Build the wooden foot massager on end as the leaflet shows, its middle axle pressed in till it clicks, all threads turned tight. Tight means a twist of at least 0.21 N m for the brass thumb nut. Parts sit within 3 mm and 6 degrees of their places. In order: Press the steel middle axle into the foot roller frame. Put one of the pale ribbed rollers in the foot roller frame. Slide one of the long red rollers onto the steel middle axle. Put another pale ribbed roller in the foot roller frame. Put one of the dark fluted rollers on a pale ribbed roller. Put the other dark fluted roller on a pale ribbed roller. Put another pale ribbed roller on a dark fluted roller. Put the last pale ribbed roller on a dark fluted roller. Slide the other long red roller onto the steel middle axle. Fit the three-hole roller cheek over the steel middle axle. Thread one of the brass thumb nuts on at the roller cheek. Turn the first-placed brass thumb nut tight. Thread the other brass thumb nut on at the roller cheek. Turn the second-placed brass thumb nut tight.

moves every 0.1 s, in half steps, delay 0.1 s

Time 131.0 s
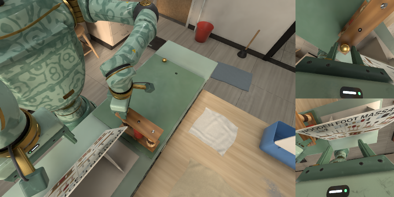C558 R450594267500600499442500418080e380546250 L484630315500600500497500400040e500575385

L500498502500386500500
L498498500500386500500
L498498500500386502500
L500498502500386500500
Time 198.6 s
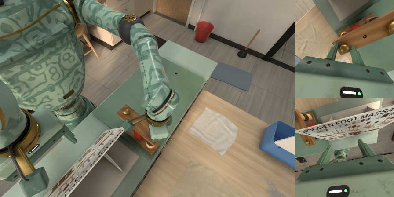C558 R450594267500600499442500418080e380545250 L510631295500600500480500598040e488577364

hold
L498500500500502500460
hold
hold
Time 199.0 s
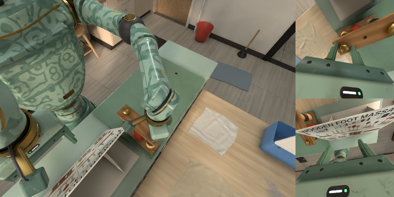C558 R450594267500600499442500418080e380545250 L510631295500600500479500598039e488577364

L500500502
hold
L500500502500532500500
L500500502500578500500
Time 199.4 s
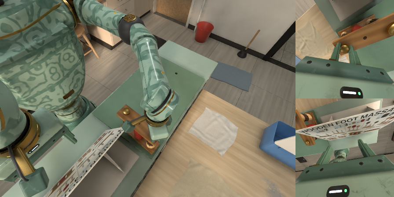C558 R450594267500600499442500418080e380545250 L509631295500600500479500598026e488577364

L500500502498606500500
L500500502498614500500
L500500500498614500500e502512500
L500500500500616500500
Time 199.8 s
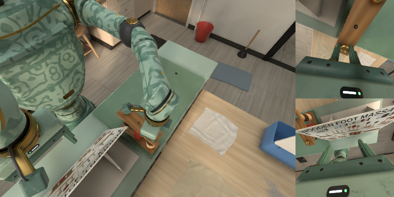C558 R450594267500600500442500418080e380545250 L509631295500600500552500585026e489580364

L500500500498614500500
L500500500498614501500
L500500500500614500500
L498500500500614500500
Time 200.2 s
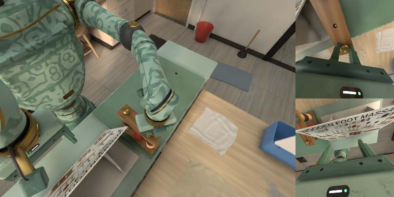C558 R450594267500600499442500418080e380546250 L509631295500600500595499530026e489583364

L498500500498614501500
L498500500498614501500
L498500500498614500500
L498500500500614500500
